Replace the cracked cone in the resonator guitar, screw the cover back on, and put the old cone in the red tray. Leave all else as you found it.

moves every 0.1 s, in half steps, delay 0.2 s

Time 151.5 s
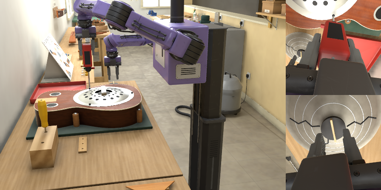C519 R456626685500600499401500484036e523576736 L433576615499600500401499483046e479525545

hold
hold
L499514498
hold
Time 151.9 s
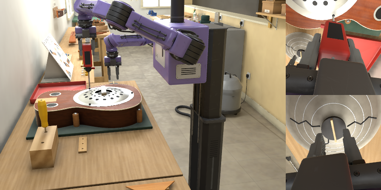C519 R456626685500600499401500484036e523576736 L433576615499600500401499483046e479525545

hold
hold
hold
hold
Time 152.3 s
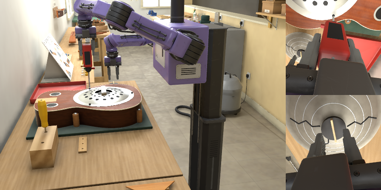C519 R456626685500600499401500484036e523576736 L433576615499600500401499483046e479525545

L500514500
hold
hold
hold
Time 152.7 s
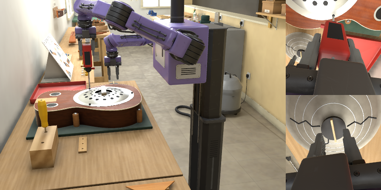C519 R456626685500600499401500484036e523576736 L433576615499600500401499483046e479525545

hold
L500514500
hold
hold
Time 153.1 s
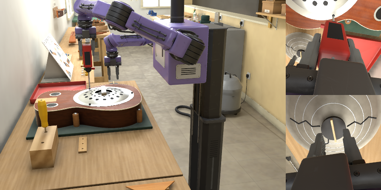C519 R456626685500600499401500484036e523576736 L433576615499600500401499483046e479525545

hold
L500514500
hold
hold
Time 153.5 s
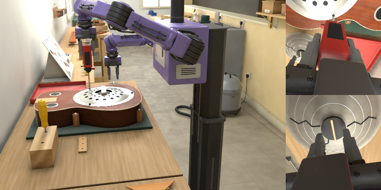C519 R456626685500600499401500484036e523576736 L433576615499600500401499483046e479525545

L499512498
L499514498
hold
hold
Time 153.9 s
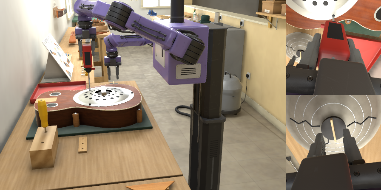C519 R456626685500600499401500484036e523576736 L433577615499600500401499483046e479525545

hold
hold
hold
hold
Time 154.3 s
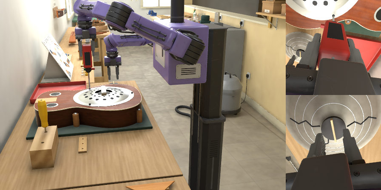C519 R456626685500600499401500484036e523576736 L433577615499600501402499482046e479526544

L500512500497496499500
L500510500497488499500
L500506500497486499500
L500500500
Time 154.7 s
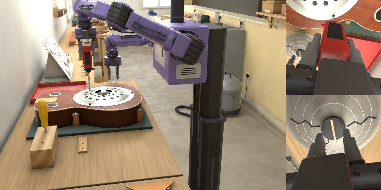C519 R456626685500600499401500484036e523576736 L433577615499600500402499482046e479526545

L500490500
L502476499500500500500
L505452497500502500500
L515434494
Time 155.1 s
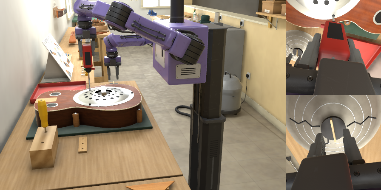C519 R456626686500600499401500484036e523576736 L433577616499600500403499476046e479525545

L535436486500504500500
L560452477
L589472466500504500500
L611486457500504500500
